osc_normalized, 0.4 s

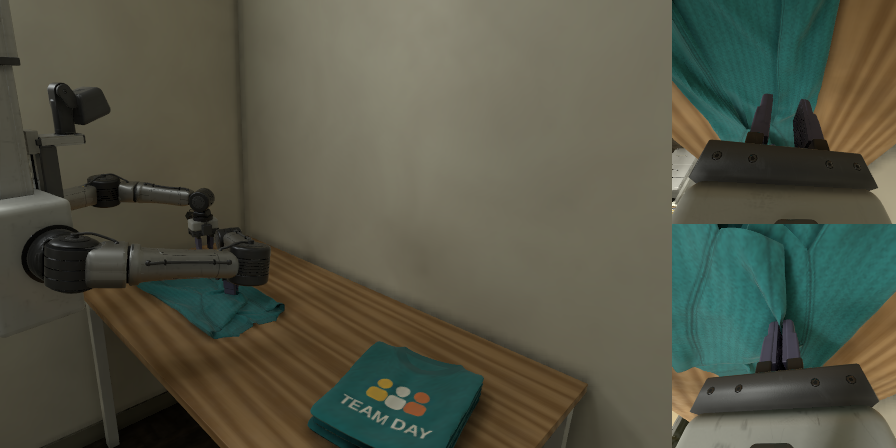R 541 -129 45, 0 0 -100, 96 29 0, 3. L 610 90 122, 0 0 -100, 94 -34 0, 28. Base. Camera -346 -1194 690, 77 57 -29, 60 -80 3

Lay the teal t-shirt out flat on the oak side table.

[0.005, 0.003, -0.009, 0.000, 0.004, 0.015, 0.90, 0.000, 0.000, 0.000, 0.000, 0.000, 0.000, 0.39, 0.000, 0.000, 0.000]
